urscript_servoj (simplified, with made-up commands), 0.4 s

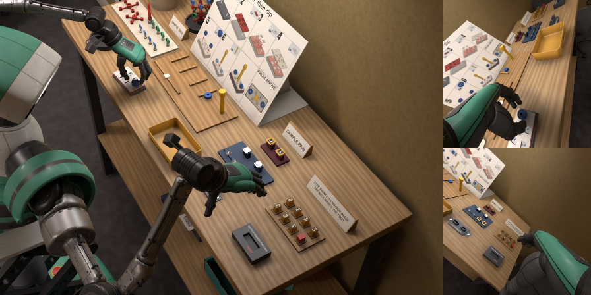R joints -49 77 107 112 95 -99 10, 365 -471 262, 0 0 -100, 100 0 0, 96, tips 15 -12 123, 21 106 124, 4 106 125, -13 107 122, -28 104 102. L joints 137 65 -127 113 107 -45 -10, 512 196 56, -1 1 -100, -65 76 2, 32, tips 15 -23 124, 23 -70 126, 6 -71 126, -9 -40 66, -21 -39 59. Torso joints 179. Base. Camera -129 -1064 1292, 41 52 -75, 79 -61 1
right: servoj([-0.8467, 1.3488, 1.8721, 1.9510, 1.6633, -1.7223, 0.1699])
right: rq_move(0)
right: set_thumb([0.015, -0.012, 0.123])
right: set_index([0.021, 0.106, 0.124])
right: set_middle([0.004, 0.106, 0.125])
right: set_ring([-0.013, 0.107, 0.122])
right: set_little([-0.028, 0.104, 0.102])
left: servoj([2.3994, 1.1431, -2.2202, 1.9715, 1.8734, -0.7877, -0.1774])
left: rq_move(169)
left: set_thumb([0.015, -0.023, 0.124])
left: set_index([0.023, -0.070, 0.126])
left: set_middle([0.006, -0.071, 0.126])
left: set_ring([-0.009, -0.040, 0.066])
left: set_little([-0.021, -0.039, 0.059])
set_torso([0.179])
set_base([0.000, 0.000, 0.0000])

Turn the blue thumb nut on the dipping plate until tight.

right: servoj([-0.8494, 1.3467, 1.8693, 1.9524, 1.6623, -1.7183, 0.1690])
left: servoj([2.3047, 1.1296, -2.0782, 2.1707, 1.1914, -1.0411, 1.0197])
set_torso([0.180])
set_base([0.000, 0.000, -0.0001])
